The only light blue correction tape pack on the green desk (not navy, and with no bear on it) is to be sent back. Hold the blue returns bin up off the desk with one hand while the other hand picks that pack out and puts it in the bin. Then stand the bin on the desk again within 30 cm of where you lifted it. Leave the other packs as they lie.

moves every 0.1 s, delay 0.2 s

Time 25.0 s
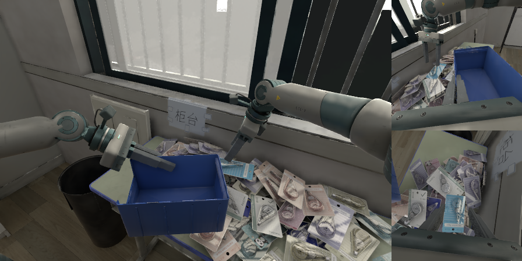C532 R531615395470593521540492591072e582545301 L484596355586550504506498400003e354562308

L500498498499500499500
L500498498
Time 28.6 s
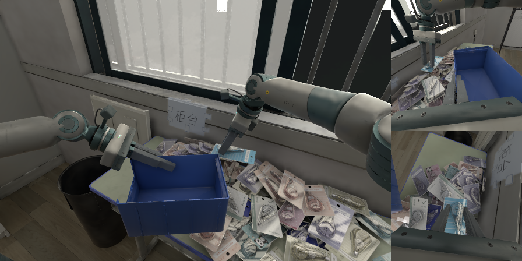C532 R524610396470593521538492592041e576540302 L485596355587550503505497400003e354562308

R480437468497491496500
R477439464497490496500
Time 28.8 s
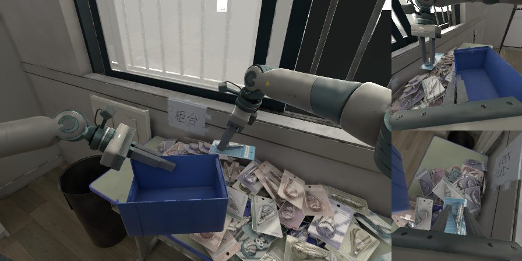C532 R521601392471594519534492594041e575534301 L485596355587550503505497400003e354562308

R475443461497491496500
R471450455497490496500
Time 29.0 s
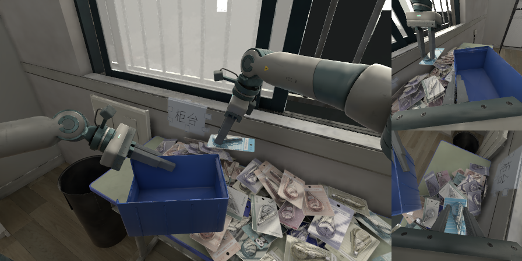C532 R518591387472595516529493595041e574528299 L485596356587550503505497400003e354562308

R468458451497491496500e490464488
R464468446497490496500e492467487
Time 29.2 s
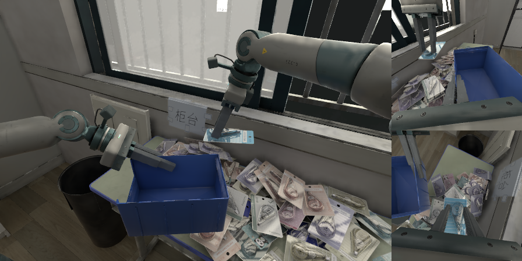C532 R514582381474596513524494597041e573521297 L485596356587550503505497400003e354562309

R462478443497491496500
R460488440497490496500
